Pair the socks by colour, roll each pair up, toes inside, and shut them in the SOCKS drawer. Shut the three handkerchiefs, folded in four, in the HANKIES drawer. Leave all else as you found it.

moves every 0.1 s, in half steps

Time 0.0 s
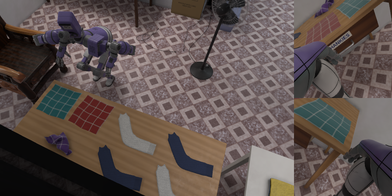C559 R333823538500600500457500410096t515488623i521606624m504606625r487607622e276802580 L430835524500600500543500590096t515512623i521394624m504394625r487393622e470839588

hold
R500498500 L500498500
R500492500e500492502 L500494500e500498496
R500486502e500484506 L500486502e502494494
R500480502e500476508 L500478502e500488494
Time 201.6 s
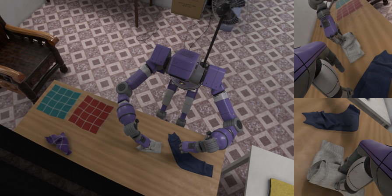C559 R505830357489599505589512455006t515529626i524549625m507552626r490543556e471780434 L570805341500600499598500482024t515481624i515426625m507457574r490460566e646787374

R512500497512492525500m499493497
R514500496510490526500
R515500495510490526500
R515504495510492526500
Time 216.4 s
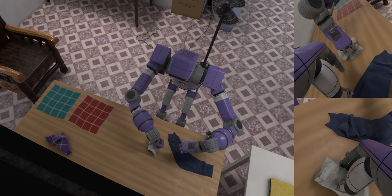C559 R521832358456590503589544493017t515528625i524561626m506560626r490540564e485778419 L570805341500600499598500482024t515481624i515426625m507457574r490460566e646788374

R519504498500498529500
R521506499502498528500
R521504497502498528500t501505499i499498499m500498499
R522506496503498530500t501507499i499497499m500497499r500500499e545482474
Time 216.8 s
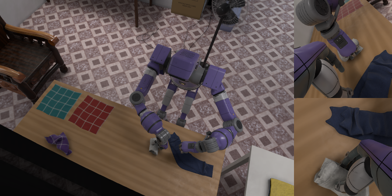C559 R525833357437578504578563495017t515528625i524561625m506560625r490541564e493775414 L570805341500600499598500482024t515481624i515426625m507457574r490460566e646788374

R523510498502498528500r500500498
R523510498501500526500t501508498i500497499m500497499r500500497
R523512498500500522500
R519510498500500518500t501505499i500498500r500501498
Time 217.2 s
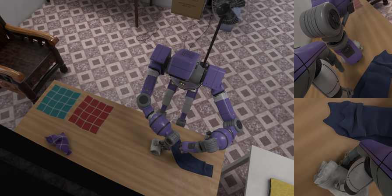C559 R529835357424565504565576496015t515530624i524560625m506559625r490541561e504774409 L570805341500600499598500482024t515481624i515426625m507457574r490460566e646788374

R513508498502500513500m500498500r500501500
R506504499501500506500t500504499
Rt500504499i499499499r500500501
Rr500499502
Rm500499499
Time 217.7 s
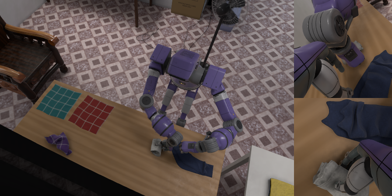C559 R530835357421561505561579496016t515529625i523561625m507559626r490541562e508774408 L570805341500600499598500482024t515481624i515426625m507457574r490460566e646788374

Ri500499500
Rt500504499r500500501
Ri500498500
Rm500498500
hold
hold
hold
hold
hold
hold
Ri500499500
Rr500500501
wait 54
R503498501t500503499m500499499 L514498493
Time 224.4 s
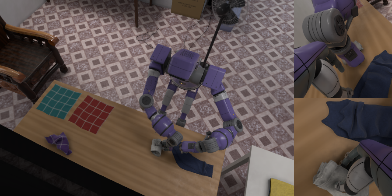C559 R530835357421562504561579496017t515529625i524561626m507560626r490541565e508774408 L570805341500600499598500482024t515481624i515426625m507457574r490460566e646788374

Rt501500500i500502500m500503500 L532498487
R504498500t500495500i500508500m500509500r500500501 L537498485
R504498500t500492500i500512500m499513500 L535496485
R504498498t500492499i500510499 L535496485
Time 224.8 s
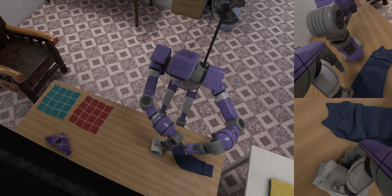C559 R531835357421562504561579496030t515524625i524569626m507568626r490541565e508774407 L577804338500600499598500482024t515481624i515426625m507457574r490460566e650786375

R504498498t500495500 L535498485
R504496500t500498500i500502500 L535498485
L533498486
L521498492
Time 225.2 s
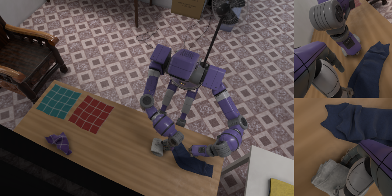C559 R532834357421562504561579496040t515519624i524575625m506574626r490541565e509774407 L585804335500600499598500482024t515481624i515426625m507457574r490460566e653785377

hold
hold
hold
R510496498 L517500494
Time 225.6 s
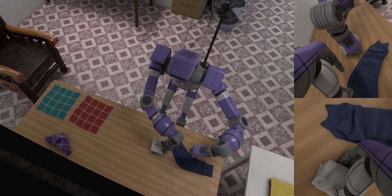C559 R532834357421562505561579496040t515519624i524574626m506574626r490541565e509774407 L586803335500600499598500482024t515481624i515426625m507457574r490460566e654785377

R518492496 L536498487
R524486495499500498500 L546496485
R525478497500500496500 L548496484
R517464499499502485500 L536496487
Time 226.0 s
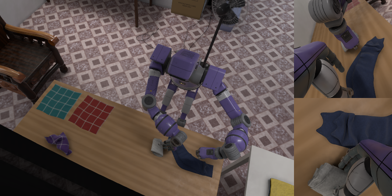C559 R537830356423564504564577496040t515519624i524574626m506574626r490541565e512772406 L596803331500600499598500482024t515481624i515426625m507457574r490460566e657783378

R510454498499504474500 L527496492
R504456498497506470500 L515498495
R499464498497508470500 L507500497
R493472499496510473500
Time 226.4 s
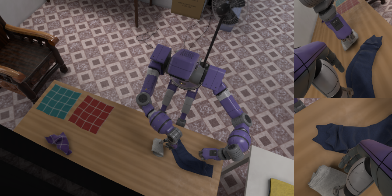C559 R539822355439579506579561491040t515519624i524574626m506574626r490541566e504770408 L599802330500600499598500482024t515481624i515426625m507457574r490460566e659782379

R487478500496512473500
R478480500496514473500
R473484499494514474500e449502524
R470486501494514474500
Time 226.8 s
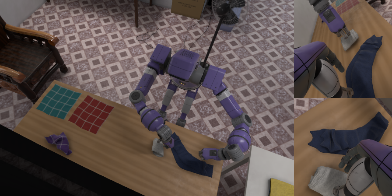C559 R534818355457590508588544480040t515519624i524574626m506574626r490541566e494771413 L599802330500600499598500482024t515481624i515426625m507457574r490460566e659782379

R466488503494514474500
R466490503494514474500
R465492506494514474500
R467492509493514477500
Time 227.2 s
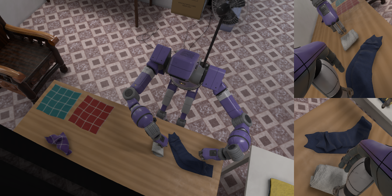C559 R528816357477597507592524469040t515519624i524574626m506574626r490541566e483774420 L599802330500600499598500482024t515481624i515426625m507457574r490460566e659782379

R468494511494516478500
R468496513495522485500
R467498515495528489500
R467498520495530494500
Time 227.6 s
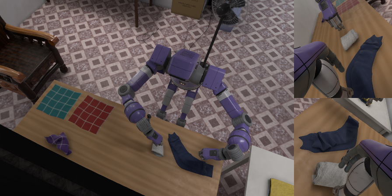C559 R521815360488599505587513452040t515519624i524574626m506574626r490541566e474778429 L599802330500600499598500482024t515481624i515426625m507457574r490460566e659782379

R466498521495530494500
R464498522495528494500
R460498523495528494500
R462498527497528493500
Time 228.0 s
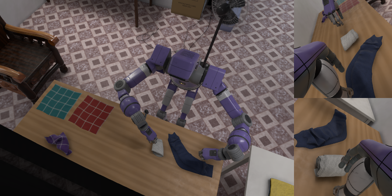C559 R513815364494600503575507434040t515519624i524574626m506574626r490541566e466780440 L599802330500600499598500482024t515481624i515426625m507457574r490460566e659782379

R460498528497528493500
R461500530497526493500e469498557
R466500525496524495500e474494552
R473500522496518497500
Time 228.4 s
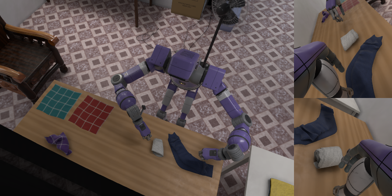C559 R506815370499600501561502421040t515519624i524574626m506574626r490541566e460780452 L599802330500600499598500482024t515481624i515426625m507457574r490460566e659782379

R481500516498512496500
R490500507499506498500
R496500502
hold
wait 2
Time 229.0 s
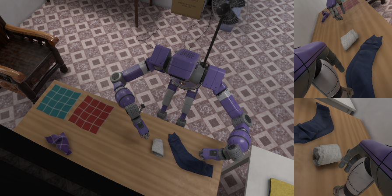C559 R504814372500600500558500418040t515519624i524574626m506574626r490541566e458780456 L599802330500600499598500482024t515481624i515426625m507457574r490460566e659782379

B500502500
B500505500
B499509500
B499514500
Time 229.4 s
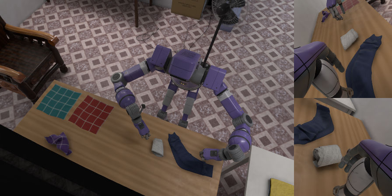C559 R505815371500600500558500418040t515519624i524574626m506574626r490541566e460780456 L600802330500600499598500482024t515481624i515426625m507457574r490460566e661782378

L503500501 B499518500
B499520500
B499523500
B499526500
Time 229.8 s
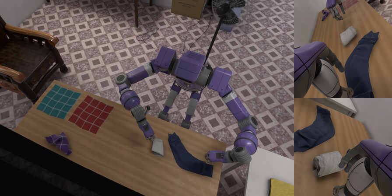C559 R514814368500600500558500418040t515519624i524574626m506574626r490541566e468780452 L609802326500600499598500482024t515481624i515426625m507457574r490460566e669782375

B499529500
B499532500
B498534501
B498535501
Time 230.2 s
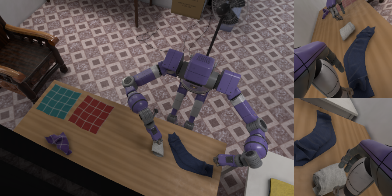C559 R526815362500600500558500418040t515519624i524574626m506574626r490541566e481780447 L622802321500600499598500482024t515481624i515426625m507457574r490460566e682782370

B498536500
B498537500
B498538500
B499538500
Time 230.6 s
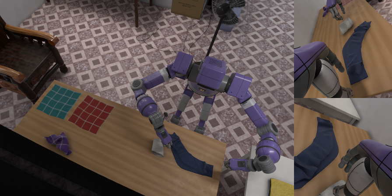C559 R542814356500600500558500418040t515519624i524574626m506574626r490541566e496780440 L637802315500600499598500482024t515481624i515426625m507457574r490460566e697782363

B499538500
B498536500
B498535500
B498534500
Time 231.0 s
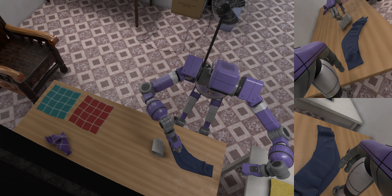C559 R557814350500600500558500418040t515519624i524574626m506574626r490541566e511780434 L652802308500600499598500482024t515481624i515426625m507457574r490460566e712782357

B499532500
B499530501
B499528501
B498525500
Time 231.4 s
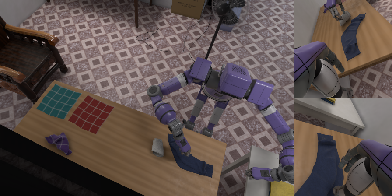C559 R569814344500600500558500418040t515519624i524574626m506574626r490541566e524780429 L665802303500600499598500483024t515481624i515426625m507457574r490460566e725782352

B499521500
B499518500
B499515500
B500511500
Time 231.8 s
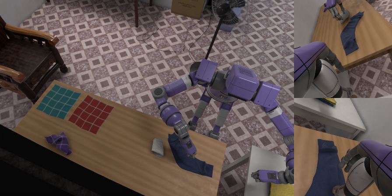C559 R577814341500600500558500418040t515519624i524574626m506574626r490541566e532780426 L672802300500600499598500483024t515481624i515426625m507457574r490460566e732782349

B500507500
hold
hold
hold
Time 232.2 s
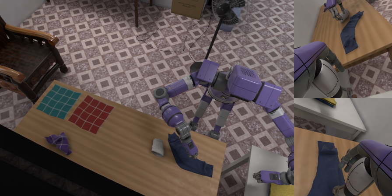C559 R579814341500600500558500418040t515519624i524574626m506574626r490541566e533780425 L674802299500600499598500483024t515481624i515426625m507457574r490460566e734782348

hold
hold
R485500520500504500500t500505500i500495500m500496500
R470502545499510498500t501506499i500497499m500497499
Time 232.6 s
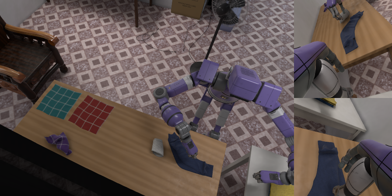C559 R577815342500600500557500418038t515520624i524573626m506573626r490541566e532780427 L674802299500600499598500483024t515481624i515426625m507457574r490460566e734782348

R456504567497514499500t500502500i500498500
R447510580497518499500t500502500i500499500m500498500
R446518583496522497500t500506499i499496500m500497499r500500498
R446524583496524497500t500501500i500499500m501500500r500500501
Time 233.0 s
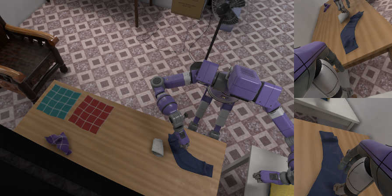C559 R567817358501600497545497411029t515525624i524570625m506569625r490541565e528776449 L674802299500600499598500483024t515481624i515426625m507457574r490460566e734782348

R454530575497524499500
R464536564497524499500t500497501
R477544546496518497500
R487550533496512495500
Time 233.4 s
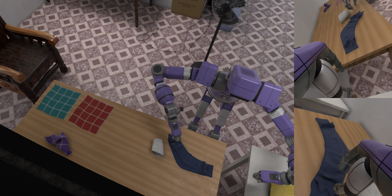C559 R559825372501600494529494405031t515524625i524570625m507570625r490541566e528769468 L674802299500600499598500483024t515481624i515426625m507457574r490460566e734782348

R494550520496506497500
R497544512496502500500
R498526505
hold
